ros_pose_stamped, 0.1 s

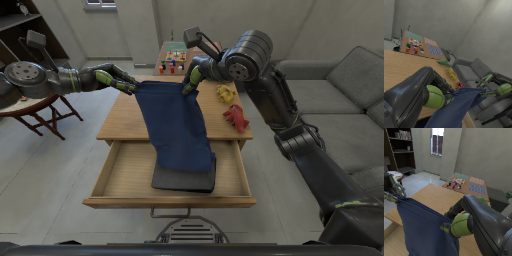R 480 21 1080, 9 51 -86, 99 8 15, 1, tips 18 34 126, 22 51 126, 7 48 125, -12 46 122, -28 88 110. L 481 181 1088, -8 -91 -41, -100 8 1, 0, tips 14 -37 125, 22 -51 126, 1 -51 126, -12 -47 122, -28 -49 109. Base. Head 0 50. Camera 100 2 1337, 64 0 -77, 0 -100 0
right_pose: {position: {x: 0.4799, y: 0.0212, z: 1.0796}, orientation: {x: -0.637, y: -0.723, z: -0.228, w: 0.141}}
right_gripper: {position: 0.0005}
right_thumb: {thumb_x: 0.0175, thumb_y: 0.0341, thumb_z: 0.1258}
right_index: {index_x: 0.0220, index_y: 0.0507, index_z: 0.1258}
right_middle: {middle_x: 0.0071, middle_y: 0.0484, middle_z: 0.1254}
right_ring: {ring_x: -0.0124, ring_y: 0.0463, ring_z: 0.1219}
right_little: {little_x: -0.0275, little_y: 0.0881, little_z: 0.1096}
left_pose: {position: {x: 0.4814, y: 0.1808, z: 1.0885}, orientation: {x: 0.572, y: -0.617, z: 0.365, w: 0.400}}
left_gripper: {position: 0.0000}
left_thumb: {thumb_x: 0.0136, thumb_y: -0.0375, thumb_z: 0.1247}
left_index: {index_x: 0.0219, index_y: -0.0509, index_z: 0.1259}
left_middle: {middle_x: 0.0012, middle_y: -0.0508, middle_z: 0.1265}
left_ring: {ring_x: -0.0125, ring_y: -0.0467, ring_z: 0.1220}
left_little: {little_x: -0.0279, little_y: -0.0491, little_z: 0.1092}
base: {forward: 0.0000, left: 0.0000, turn_left: 0.000}
head: {pan: 0.000, tilt: 0.871}

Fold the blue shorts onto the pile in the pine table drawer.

right_pose: {position: {x: 0.4829, y: 0.0202, z: 1.1015}, orientation: {x: -0.638, y: -0.723, z: -0.225, w: 0.141}}
right_gripper: {position: 0.0000}
right_thumb: {thumb_x: 0.0201, thumb_y: 0.0758, thumb_z: 0.1048}
right_index: {index_x: 0.0190, index_y: 0.0282, index_z: 0.1149}
right_middle: {middle_x: 0.0050, middle_y: 0.0384, middle_z: 0.1199}
right_ring: {ring_x: -0.0124, ring_y: 0.0464, ring_z: 0.1219}
right_little: {little_x: -0.0274, little_y: 0.0889, little_z: 0.1096}
left_pose: {position: {x: 0.4847, y: 0.1829, z: 1.1042}, orientation: {x: 0.573, y: -0.616, z: 0.365, w: 0.398}}
left_thumb: {thumb_x: 0.0205, thumb_y: -0.0752, thumb_z: 0.1046}
left_index: {index_x: 0.0183, index_y: -0.0278, index_z: 0.1147}
left_middle: {middle_x: 0.0048, middle_y: -0.0385, middle_z: 0.1195}
left_ring: {ring_x: -0.0124, ring_y: -0.0474, ring_z: 0.1219}
left_little: {little_x: -0.0277, little_y: -0.0499, little_z: 0.1092}
